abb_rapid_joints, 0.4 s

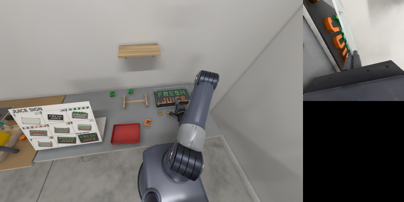R joints 31 74 115 -30 -93 85, 508 -136 71, 100 -1 -7, 7 0 100, 5. Torso joints 590. Base. Head -8 52. Camera 16 142 749, 61 -8 -79, -14 -99 0
MoveAbsJ [30.6,73.9,114.7,-29.9,-93.3,85.4], vmax, fine, tool0;
g_MoveTo 4.5;
Set_torso [590.2];
Set_base [0.0,0.0,0.0];
Set_head [-8.0,52.1];

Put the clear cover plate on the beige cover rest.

MoveAbsJ [28.9,71.7,116.8,-28.3,-94.7,85.5], vmax, fine, tool0;
g_MoveTo 0.0;
Set_head [-7.9,52.1];
